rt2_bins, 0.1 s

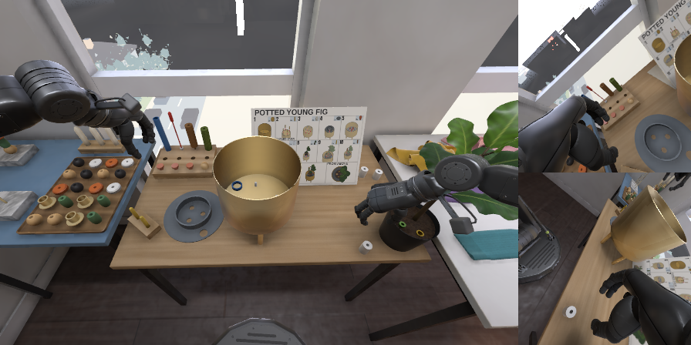R 398 -296 170, 7 -17 -98, 15 98 -15, 45, tips 15 17 124, 24 76 125, 7 78 125, -10 40 66, -22 39 59. L 489 321 323, -1 0 -100, -100 1 1, 46, tips 15 -17 124, 24 -77 126, 7 -77 126, -10 -40 66, -22 -39 59. Base. Head 3 46. Camera 84 4 684, 67 4 -74, 5 -100 0

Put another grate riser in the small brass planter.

0 125 124 110 125 122 111 135 128 128 128 128 128 128 128 128 128 128 128 128 128 128 128 128 128 128 128 128 128 135 128 128 128 128 128 128 128 128 128 128 128 128 128 128 128 128 128 128 128 128
